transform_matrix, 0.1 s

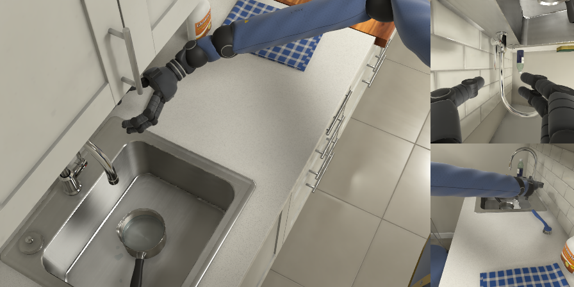R 999 -101 1090, 36 90 -22, -92 38 5, 68, tips 0 -47 177, 15 45 178, -15 44 178. Camera 309 531 2313, 29 -46 -84, -87 -49 -3
matrix: -0.135 -0.922 0.364 0.999 -0.187 0.384 0.904 -0.101 -0.973 0.054 -0.224 1.090; gripper: 0.068; thumb: 0.000 -0.047 0.177; index: 0.015 0.045 0.178; middle: -0.015 0.044 0.178

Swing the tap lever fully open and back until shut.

matrix: -0.091 -0.927 0.365 0.978 -0.186 0.376 0.908 -0.123 -0.978 0.015 -0.207 1.102; gripper: 0.070; index: 0.015 0.046 0.178; middle: -0.015 0.046 0.178
